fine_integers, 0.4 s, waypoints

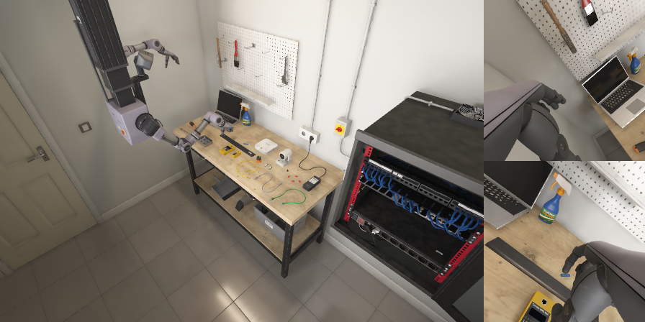R 631 -233 159, -1 0 -100, 100 3 -1, 31, tips 15 15 113, 24 78 114, 5 43 74, -11 40 65, -27 37 59. L 593 425 576, 0 0 -100, -100 0 0, 96, tips 15 12 123, 26 -105 124, 5 -106 125, -16 -106 122, -40 -102 103. Base. Camera -450 -1733 1419, 48 59 -65, 75 -66 -5
63122,-23310,15857,-21878,-22445,19,3126,1549,1466,11295,2367,7849,11411,500,4334,7369,-1133,4024,6542,-2700,3739,5917,59262,42482,57589,-22206,22202,15,9600,1501,1195,12310,2592,-10541,12444,500,-10617,12530,-1612,-10637,12167,-3972,-10202,10319,0,0,0

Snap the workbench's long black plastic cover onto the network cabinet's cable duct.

68569,-21016,17372,-21874,-22491,-26,3384,1535,1271,11268,2438,8021,11339,500,4337,7395,-1131,4025,6544,-2702,3740,5950,59247,42474,57575,-22210,22215,6,9600,1500,1195,12310,2592,-10540,12445,500,-10616,12531,-1612,-10637,12167,-3972,-10201,10319,-4,-22,0
